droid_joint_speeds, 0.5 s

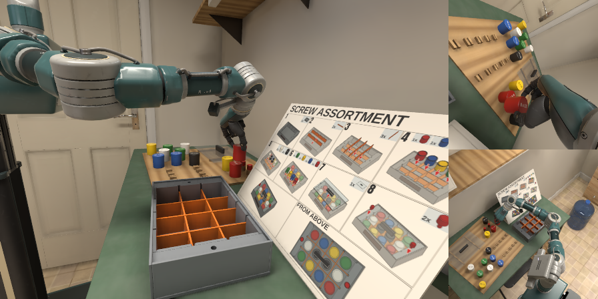R joints 66 59 -60 72 114 -75 -102, 606 -303 1010, 40 7 -91, -18 98 0, 22, tips 15 21 124, 16 72 125, 7 44 63, -10 41 57, -22 41 51. Torso joints 741. Base. Camera 284 -881 1162, 42 88 -25, 91 -42 3

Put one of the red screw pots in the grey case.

[-0.16, 0.33, 0.11, -0.07, 0.25, -0.54, -0.73, 0.93, 0.000, 0.000, 0.000, 0.000, 0.000, 0.000, 0.000, 0.000, 0.000, -0.001, 0.002, -0.001, 0.000, 0.000, 0.000, 0.001, 0.000, 0.000, 0.000]
